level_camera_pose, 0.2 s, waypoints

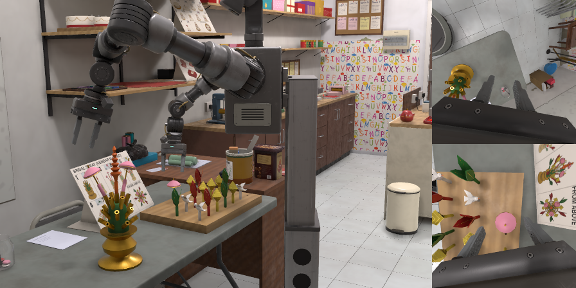R -211 565 2317, -7 97 -24, -95 1 30, 83. L -396 273 1479, -29 95 -13, -86 -32 -39, 41. Base. Camera 769, 0 19 98, 100 2 0
R447641829493597476405501530083 L401568620471595487414468461041 B500500500

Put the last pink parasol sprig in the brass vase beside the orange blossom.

R447644830
